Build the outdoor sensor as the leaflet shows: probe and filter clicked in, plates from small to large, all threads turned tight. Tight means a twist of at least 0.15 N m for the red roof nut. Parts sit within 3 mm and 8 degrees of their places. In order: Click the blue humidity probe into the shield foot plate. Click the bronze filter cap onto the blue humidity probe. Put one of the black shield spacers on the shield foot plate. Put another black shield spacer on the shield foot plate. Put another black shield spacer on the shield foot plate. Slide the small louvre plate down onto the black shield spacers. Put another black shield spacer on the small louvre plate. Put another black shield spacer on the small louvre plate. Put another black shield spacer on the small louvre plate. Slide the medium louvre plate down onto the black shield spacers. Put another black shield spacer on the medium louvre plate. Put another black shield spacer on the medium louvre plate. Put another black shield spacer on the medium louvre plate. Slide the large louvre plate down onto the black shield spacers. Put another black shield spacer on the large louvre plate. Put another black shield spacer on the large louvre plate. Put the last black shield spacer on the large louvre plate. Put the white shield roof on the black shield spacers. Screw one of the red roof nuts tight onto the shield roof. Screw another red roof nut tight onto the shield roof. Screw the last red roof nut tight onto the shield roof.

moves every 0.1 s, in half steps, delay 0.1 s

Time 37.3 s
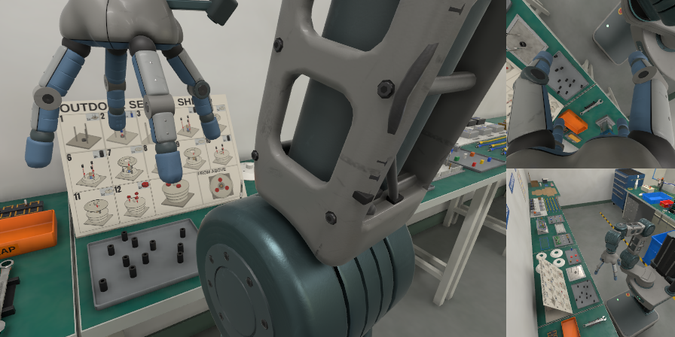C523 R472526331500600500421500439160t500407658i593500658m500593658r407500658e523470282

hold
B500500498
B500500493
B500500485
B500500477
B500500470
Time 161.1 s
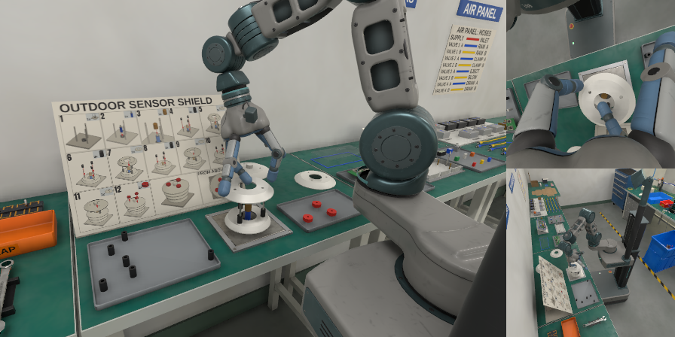C523 R507567400531593482419536546042t500470658i623500639m500531657r376500639e545473384

R491506505514500525500
R491510505515500529500
R491510505516500531500
R493508504515500527500
R495506504512500519500
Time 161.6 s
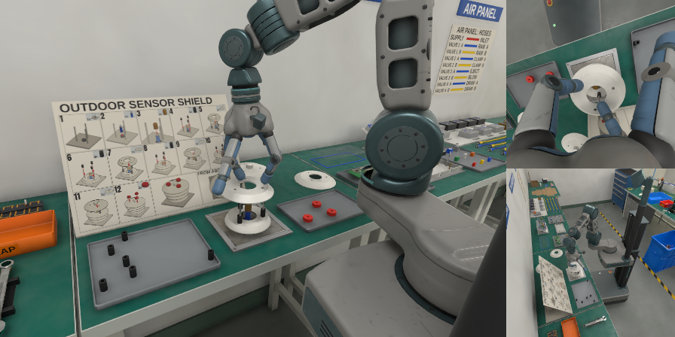C523 R504568402510599494414511549041t500470658i624500638m500530657r376500638e556470379

R496504501508500512500
hold
R501500502
hold
hold
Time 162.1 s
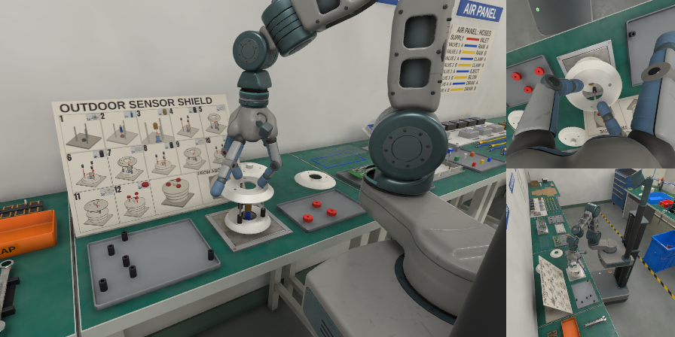C523 R503569403500600501413500549041t500470658i624500638m500530657r376500638e561469377

R500500500t500488500m500512500
R500502500t500476500m500524500
Rt500466500m500534500
R500504500t500464500m500537500
Rt500476499
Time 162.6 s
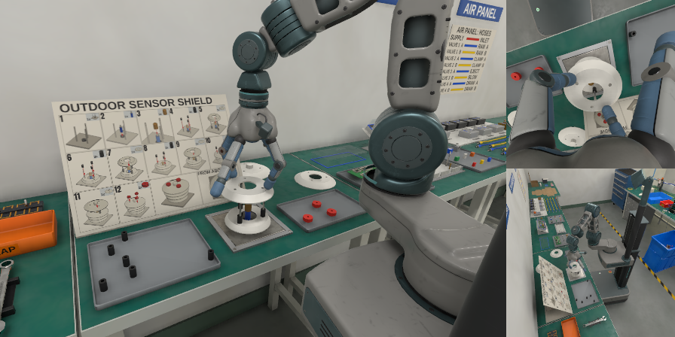C523 R503569403500600500413500549083t500448658i624500638m500550658r376500638e561469378

R500502500
R500502500
Rt500499500
hold
hold
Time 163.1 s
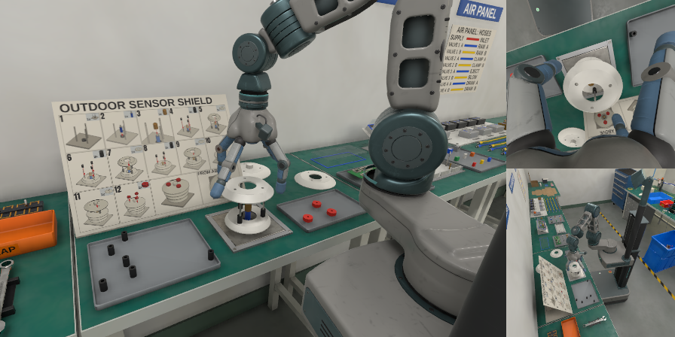C523 R503570403500600500413500549133t500424657i624500638m500576658r376500638e561469378

R496516499t500505500m500496500
R493530498
R493530498t500505500
R497522499t500505500m500496500
R502512499t500505500m500496500
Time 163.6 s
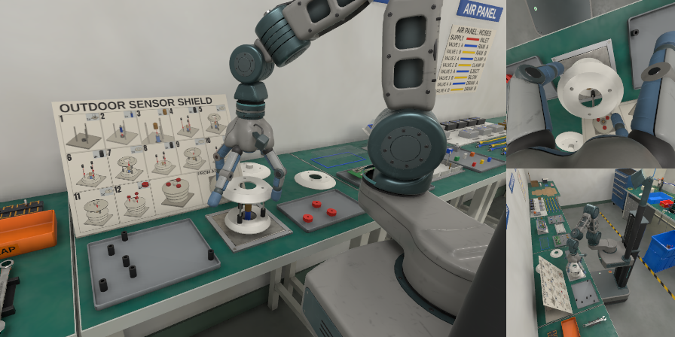C523 R502575402500600500413500549125t500429657i624500638m500573658r376500638e557470379

Rt500505500m500496500
R500500500t500505500m500496500
Rt500505500m500496500
Rt500501500m500500499
Rt500505500i499500500m500492500r501500501
R500496500500496500500t500510500i496500503m500484500r504500503
R501494502500492500500t500514500i493500506m500478500r507500506
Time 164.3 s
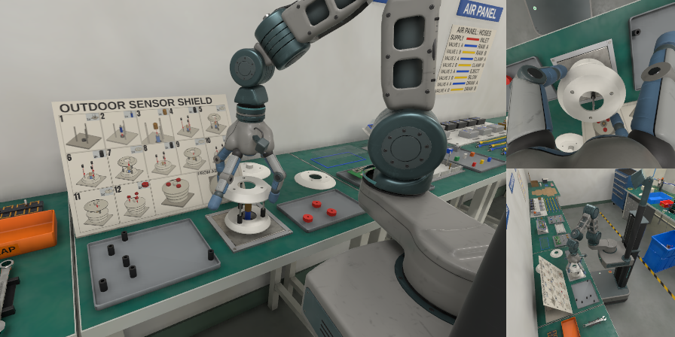C523 R502576402500600500413500549115t500435657i624500639m500569657r376500639e556470379

R503494501500482500500i493500505r507500506
R504498501500474500500t500515499i493500505m500477499r507500505
R504500499500468500500t500514499i493500505r507500505
R504500499500468500500i493500505r507500505
R503500501500474500500i493500505r507500505
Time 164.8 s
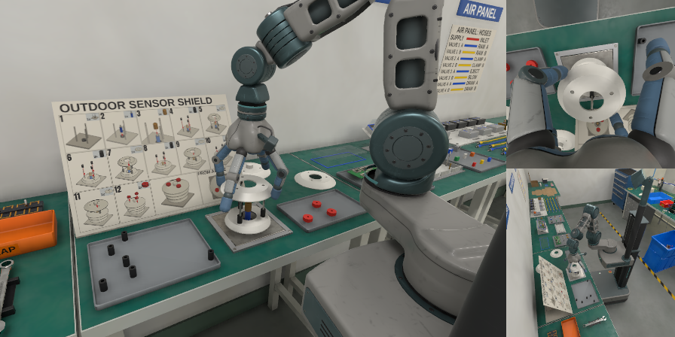C523 R502576403500600500405500532112t500437657i614500646m500568657r386500646e558470379

R503500501500482500500i493500505r507500505
Ri493500504r507500504
R500498500500498500500i492500504
R500498500i492500504
Ri494500503r504500502
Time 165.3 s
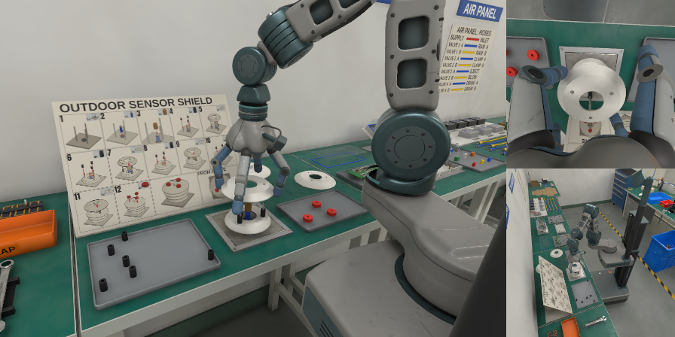C523 R503575403500600500402500518112t500437657i604500653m500568657r396500653e558470379

R502500499r504500502
R504502499
R504504499r504500502
R502506499
R502508499
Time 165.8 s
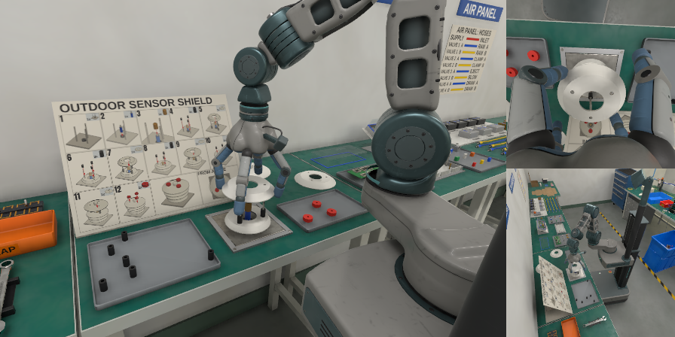C523 R503576402500600500402500519112t500437657i598500655m500568657r400500655e558470379

R500508500
R500506500
R500504500
hold
hold
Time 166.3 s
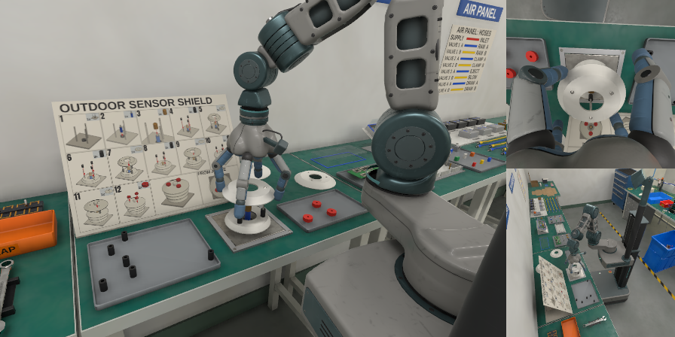C523 R503578402500600500402500519112t500437657i598500655m500568657r402500656e558470380

hold
R500516500
R500536500
R500550500
R500554500
R501542502
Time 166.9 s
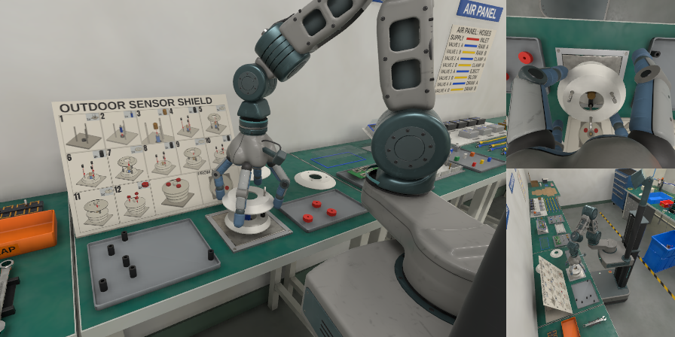C523 R504584402500600500402500519112t500437657i598500655m500568657r402500656e553471381

R501526502
R502512499
hold
hold
hold
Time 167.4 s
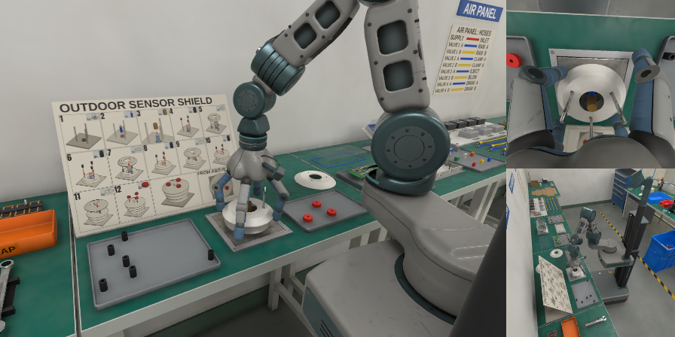C523 R504591402500600500402500519112t500437657i598500655m500568657r402500656e549473383

Rt500510500m500483500
Rt500503500m500494500
Rt500499500m500501500
Rt500497500m500503500
Rt500495500m500505500
Rt500489500i512500493m500508500r487500493
Rt500491500i515500491m500505500r481500488
Rt500495500i519500488m500501500r481500487
Ri515500489r485500489
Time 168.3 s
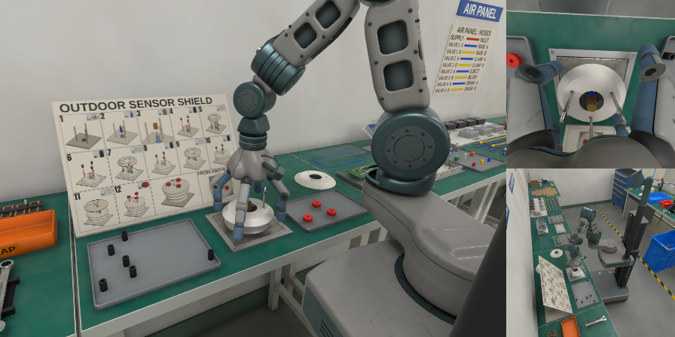C523 R504591402500600500402500519130t500426658i606500651m500576657r393500651e549473383

R500498500i512500492r490500492
R500494500i508500494
R500474500i504500497r497500497
R500450500i502500498
R500426500
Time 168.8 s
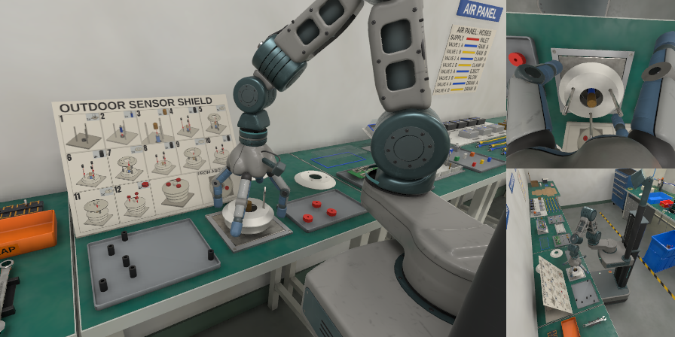C523 R503587402500600500402499519130t500425658i624500639m500575657r377500639e551472383

R500412500
R500420500
R500442500
R500470500
hold
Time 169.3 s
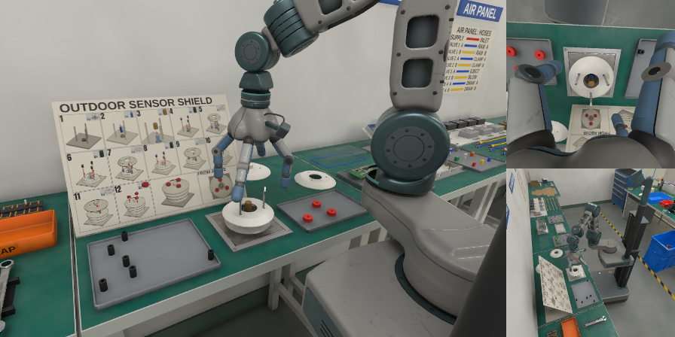C523 R504568402499600501402499519130t500425658i624500638m500575657r376500639e562469378

R500500500
hold
R500498500499502498500t500506500m500494500
R500488500500504500500t500512500m500488500
R498476501500508500500t500512500m500488500
R499464496500514500500t500512500m500488500
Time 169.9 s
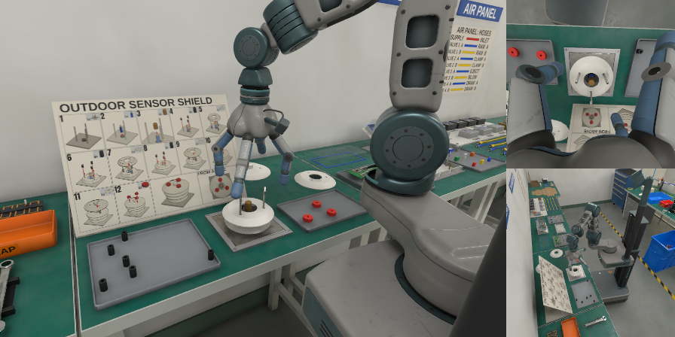C523 R503567402500600500402500520120t500431658i624500638m500570657r376500639e563469377

R495458491500518500500t500512500m500488500
R491464484500522500500t500512500m500488500
R487474477500524500500t500512500m500488500
R482490470500524500500t500512500m500488500
R481506464498524501500t500512500m500488500
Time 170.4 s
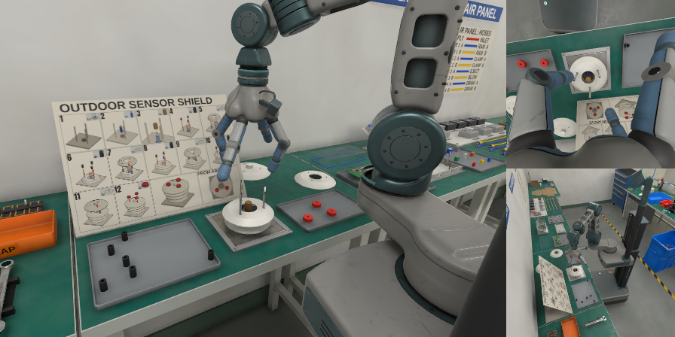C523 R502558399500600501407500537084t500450658i624500638m500552657r376500639e565469375

R478520457498524501500t500512500m500488500
R475530453499524498500t500512500m500488500
R474536449500524500500t500513500m500488500
R474538449500524500500t500513500m500488500
R476538449500522500500t500506500m500488500
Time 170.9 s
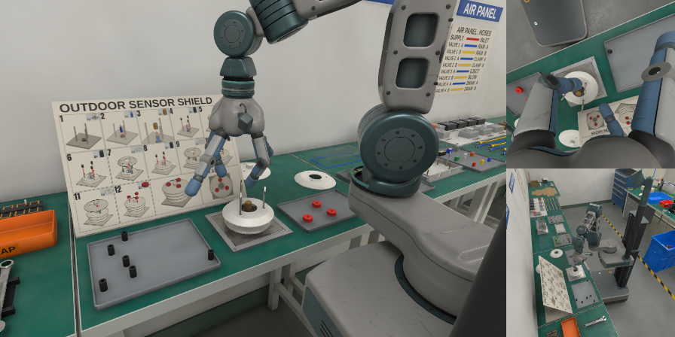C523 R496563389501600500417500555051t500466658i624500638m500537658r376500639e559469373

R474538449498522501500t500505500m500495500
R474542451498524501500m500494500
R476544457500524500500t500505498m500496498
R481550464501522502500t500501500m500497500
R485554473501522502500
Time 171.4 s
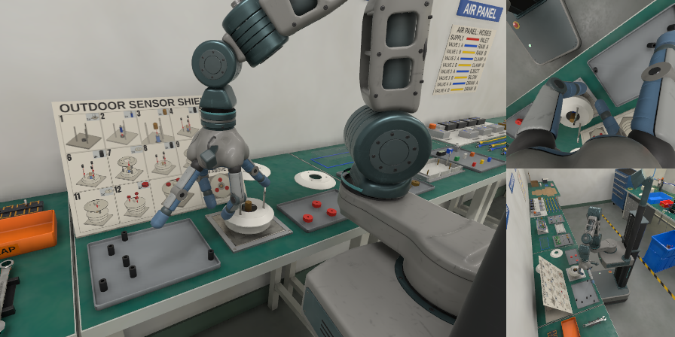C523 R488575375501600500433501574026t500478657i624500638m500524657r376500639e548469370

R492554481498520501500
R495552489498516501500e461512504
R498542494501512502500
R500528500501508502500
R500514500
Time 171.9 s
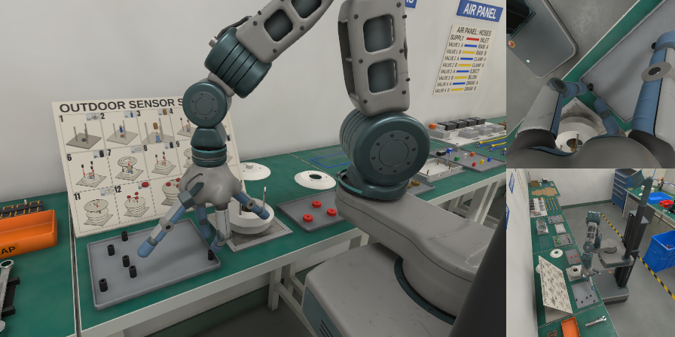C523 R486588370501600500445501584026t500478658i624500638m500523658r376500639e536472369

R500504500500502500500
hold
hold
R500504500t500501499m500499499
R500508500t500505498i499500501m500494497r501500500
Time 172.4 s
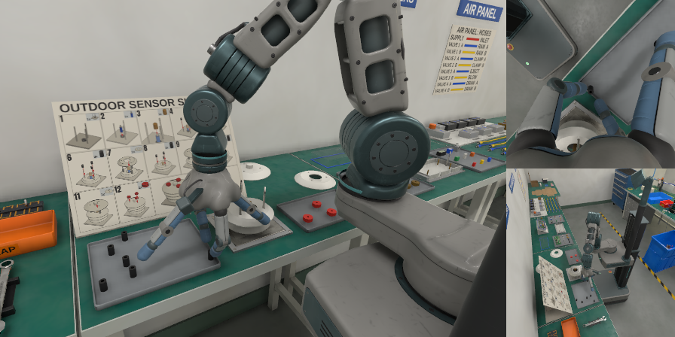C523 R486590370500600500448500585026t500478658i624500638m500523658r376500638e535472369

R500514500t500501500i500500499m500499500r500500499
R500518500t500504499i499500501m500494498r501500501
R500518500t500507497i495500504m500489495r504500504
R500516500t500511495i493500506m500483492r506500505
R500510500t500497501i501500499m500504502r499500499
